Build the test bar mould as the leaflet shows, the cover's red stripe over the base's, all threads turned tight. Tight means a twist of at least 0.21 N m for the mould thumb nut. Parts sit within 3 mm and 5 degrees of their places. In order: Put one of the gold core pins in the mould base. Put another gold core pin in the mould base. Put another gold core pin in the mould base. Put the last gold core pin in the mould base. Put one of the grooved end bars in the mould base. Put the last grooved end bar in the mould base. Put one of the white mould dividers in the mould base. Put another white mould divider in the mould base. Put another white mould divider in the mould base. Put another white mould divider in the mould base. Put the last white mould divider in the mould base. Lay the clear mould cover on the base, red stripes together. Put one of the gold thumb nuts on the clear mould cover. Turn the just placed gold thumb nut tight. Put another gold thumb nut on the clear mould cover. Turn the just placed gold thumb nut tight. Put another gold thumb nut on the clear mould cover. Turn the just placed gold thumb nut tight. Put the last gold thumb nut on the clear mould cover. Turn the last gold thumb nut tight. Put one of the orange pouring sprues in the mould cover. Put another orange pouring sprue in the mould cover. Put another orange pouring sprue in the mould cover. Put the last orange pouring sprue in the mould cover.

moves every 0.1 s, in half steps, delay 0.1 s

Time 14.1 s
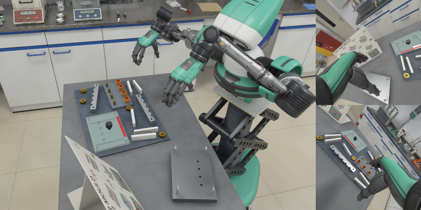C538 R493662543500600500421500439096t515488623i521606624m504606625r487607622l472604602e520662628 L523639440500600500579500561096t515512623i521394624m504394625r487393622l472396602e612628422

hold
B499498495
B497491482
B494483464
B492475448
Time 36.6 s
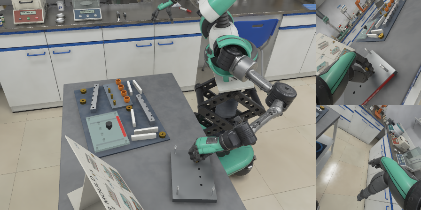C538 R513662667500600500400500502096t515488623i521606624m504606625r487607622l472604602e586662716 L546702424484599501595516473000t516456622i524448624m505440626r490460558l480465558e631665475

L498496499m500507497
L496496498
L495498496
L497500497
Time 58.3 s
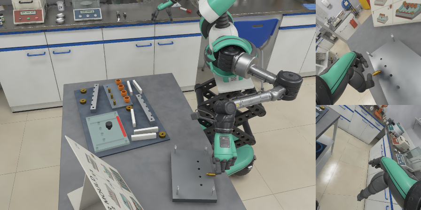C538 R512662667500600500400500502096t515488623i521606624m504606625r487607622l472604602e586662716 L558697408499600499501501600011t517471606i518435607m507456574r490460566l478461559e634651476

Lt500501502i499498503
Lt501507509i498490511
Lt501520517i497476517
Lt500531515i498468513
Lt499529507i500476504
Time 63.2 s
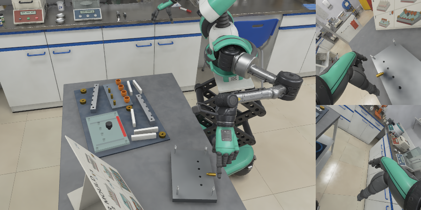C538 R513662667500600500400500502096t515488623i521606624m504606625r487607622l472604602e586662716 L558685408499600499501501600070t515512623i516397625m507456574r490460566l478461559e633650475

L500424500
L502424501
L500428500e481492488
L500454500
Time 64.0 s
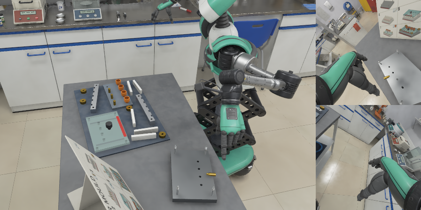C538 R512662667500600500400500502096t515488623i521606624m504606625r487607622l472604602e586662716 L559666408499600499501501600071t515512623i516397625m507456574r490460566l478461559e629647473

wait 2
L496496500
L486486503496502498500
L469470506493506497500
L449456513490510493500e471472486
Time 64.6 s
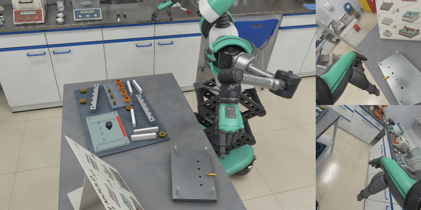C538 R513662667500600500400500502096t515488623i521606624m504606625r487607622l472604602e586662716 L556663409500600497502503600070t515512623i516397625m507456574r490460566l478461559e627646472

L430444522486514492500e459464480
L412440534483518493500e449462478
L394440544482520492500e437466475
L382450556483524493500e424468474
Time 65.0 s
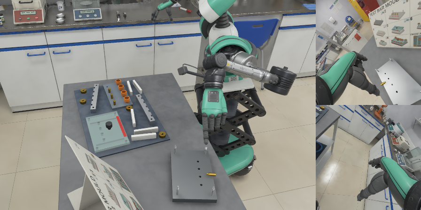C538 R513662667500600500400500502096t515488623i521606624m504606625r487607622l472604602e586662716 L539651415504599486514513598070t515512623i516397625m507456574r490460566l478461559e617639467

L375462568485526494500e418480473
L373476578491528496500e413490476
L377492584494528498500e409502478
L387510586500526500500e412516482
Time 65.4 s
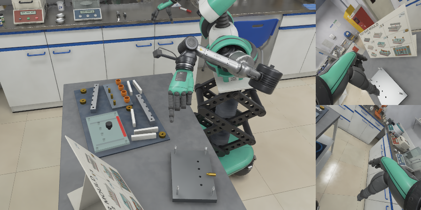C538 R512662667500600500400500502096t515488623i521606624m504606625r487607622l472604602e586662716 L517646427505597478530519593071t515512623i516397625m507456574r490460566l478461559e604636464

L401524584504524502500e419530485
L419534576510520502500e429540489
L438542565514516502500e435548494
L453548554516510503500e451554497
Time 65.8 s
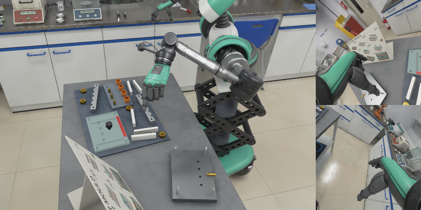C538 R512662667500600500400500502096t515488623i521606624m504606625r487607622l472604602e586662716 L498651444502598481544516588071t515512623i516397625m507456574r490460566l478461559e587642461

L467550540516506503500e460554498
Re498500499 L481544529518502503500e471554501
L489542519517500501500e480552502
L498536510515498500500e490542502
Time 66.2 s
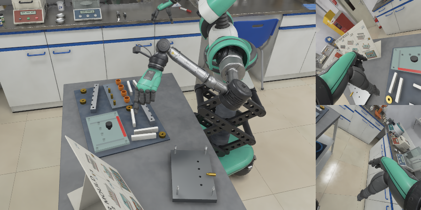C538 R512662667500600500400500502096t515488623i521606624m504606625r487607622l472604602e586662716 L492662453500600494547505588070t515512623i516397625m507456574r490460566l478461559e578655460

L501528507511498500500e492534503
L503522503507498499500e495524502
L502510501e502512501
hold
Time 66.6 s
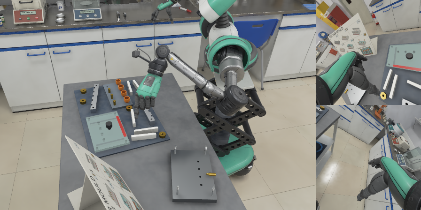C538 R512662667500600500400500502096t515488623i521606624m504606625r487607622l472604602e586662716 L492667454500600500546500589070t515512623i516397625m507456574r490460566l478461559e577661461

hold
hold
hold
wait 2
L500498500
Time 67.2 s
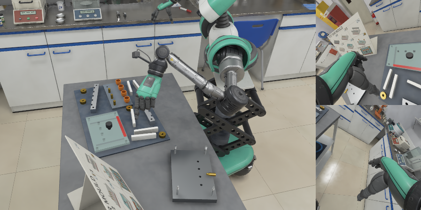C538 R512662667500600500400500502096t515488623i521606624m504606625r487607622l472604602e586662716 L492667454500600500546500589070t515512623i516397625m507456574r490460566l478461559e577660461

hold
L501498498t500493501i500503501
L509492495501500503500t500487502i500509501
L517490490502498505500t500485501i500512501
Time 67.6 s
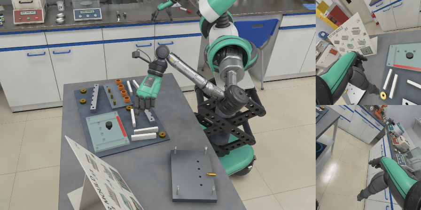C538 R512662667500600500400500502096t515488623i521606624m504606625r487607622l472604602e586662716 L493666453500600500546500589061t515505624i516402626m507456574r490460566l478461559e577661461

L529494482505496509500t500488500i500510500
L541500474504494511500t500490499i500509499
L557510463507490514500t500489500i500509500e518580519
L570516454506488516500t500487500i500511500e532582522
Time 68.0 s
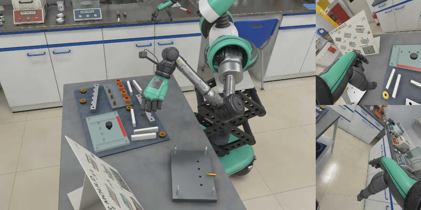C538 R512662667500600500400500502096t515488623i521606624m504606625r487607622l472604602e586662716 L500666449492600504543500590039t515490624i516416626m507456574r490460566l478461559e578675464

L581522448507486518500t500489500i500512500e545578526
L586526446507486520500t500491500i500512500e563568527
L590530443507486520500t500492500i500511500e565562532
L588530442507486520500t500493500i500506500e553564540
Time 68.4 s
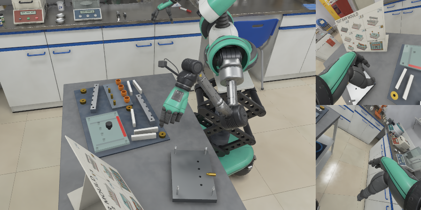C538 R512662667500600500400500502096t515488623i521606624m504606625r487607622l472604602e586662716 L516671438477597508534501594018t515477625i516430626m507456574r490460566l478461559e589690469

L585532443506486522500t500497500i500504500e537564546
L585534445506486522500i500503499
L586538446504486521500t500496499i500507498m500500498r500500499l501500499
L586538446504484521500t499498500i499500500m499500500r499500500l501500500
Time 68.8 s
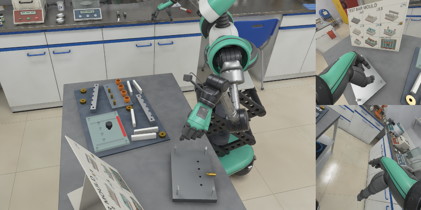C538 R512662667500600500400500502096t515488623i521606624m504606625r487607622l472604602e586662716 L533677426461592509525501597011t515473624i516437625m507456574r490460565l479461559e595702479

L585540445504484521500t500497499i500502500m499500500
L582542446502486520500t500501501i500497501m500500501r500500501
L580544450502486520500t500501500
L574544454500488520500i499498500
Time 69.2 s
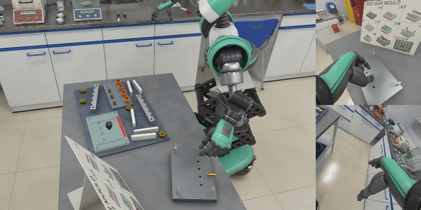C538 R512662667500600500400500502096t515488623i521606624m504606625r487607622l472604602e586662716 L549686415447585507515501599011t515472624i516435626m506456574r490460566l479461559e597710487

L560542461501490518500
L546540470499492513500
L527536483499494506500
L511530494
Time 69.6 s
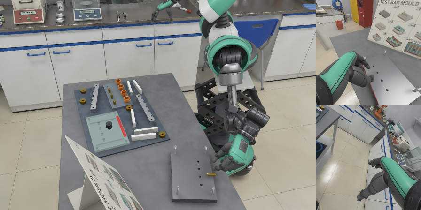C538 R513662667500600500400500502096t515488623i521606624m504606625r487607622l472604602e586662716 L558694408439579504510502600011t515472624i515435625m506456574r490460566l479461559e597714492

L503518499
L500506500500500500500
hold
hold
hold
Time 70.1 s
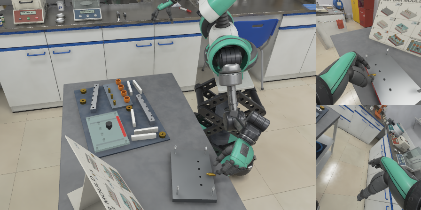C538 R512662667500600500400500502096t515488623i521606624m504606625r487607622l472604602e586662716 L559696408439579504509502600011t515472624i515435625m506456574r490460566l479461559e597715494

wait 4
L501510498502498501500
L503522499
L503532499502498501500
L500534500
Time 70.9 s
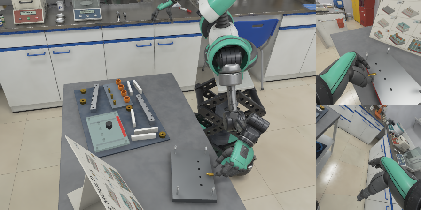C538 R512662667500600500400500502096t515488623i521606624m504606625r487607622l472604602e586662716 L559699408438579504508501600011t515472624i515435625m506456574r490460566l479461559e597716496

L500530500
L500524500
L500516500
L500510500
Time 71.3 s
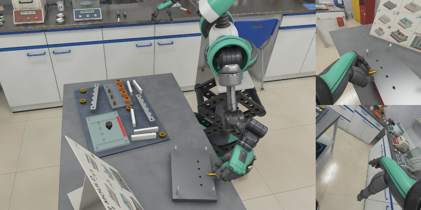C538 R512662667500600500400500502096t515488623i521606624m504606625r487607622l472604602e586662716 L559704408438579504508501600011t515472624i515435625m506456574r490460566l479461559e597717498

hold
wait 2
Lt500495500i500503500
hold
Li500504500
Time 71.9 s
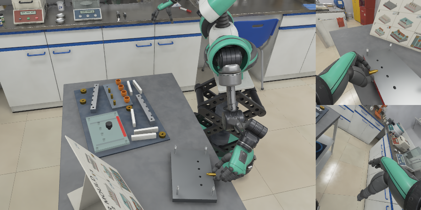C538 R513662667500600500400500502096t515488623i521606624m504606625r487607622l472604602e586662716 L559704408438578504508502600008t515469624i515436625m506456574r490460566l479461559e597717498

Lt500496500i500504500
Li500504500
Lt500496500i501505500
Lt500496500i501505500
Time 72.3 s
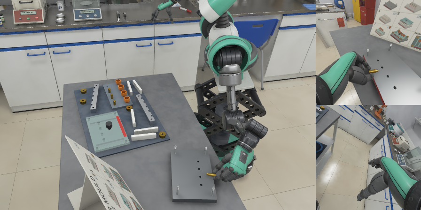C538 R513662667500600500400500502096t515488623i521606624m504606625r487607622l472604602e586662716 L559704408438578503508502600003t515465624i515439625m506456574r490460566l479461559e597717498

Lt500501500
Lt500494498i501508497m500500499r500500499
Lt501486495i502515494m500500497r500500497l500500498
Lt502479492i503518492
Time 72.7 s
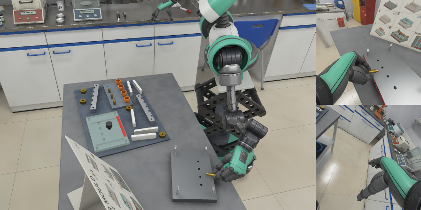C538 R513662667500600500400500502096t515488623i521606624m504606625r487607622l472604602e586662716 L559704408438579504508502600000t515465624i516442625m506456574r490460566l479461559e597717498

Lm500500497r500500497l501500497
Lm500500497r500500497
Lm500500497r500500497l501499497
Lm500500497r500500497
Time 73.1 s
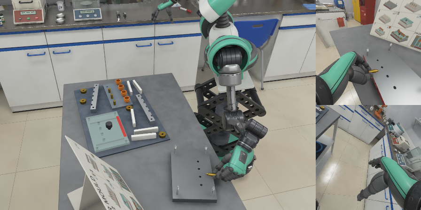C538 R513662667500600500400500502096t515488623i521606624m504606625r487607622l472604602e586662716 L559705408438579504508501600000t515463624i516443625m507456569r490460561l479461555e597717498

hold
Lm500500497r500499497l500500498
Ll501501501
Li503514495
hold
Ll501501502
